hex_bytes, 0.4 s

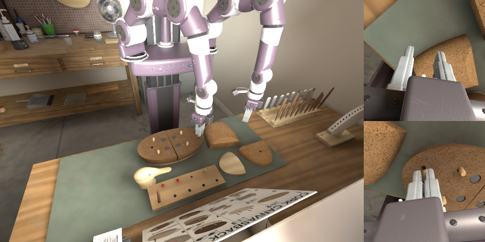R 101 535 546, -1 100 0, -62 0 -78, 7. L 345 523 650, 0 100 0, -40 0 -92, 33. Base. Camera 644, 3 65 76, 100 -4 0

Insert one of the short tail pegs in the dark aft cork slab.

7FB7EE851800800800FFF800800800800800800A63800800800
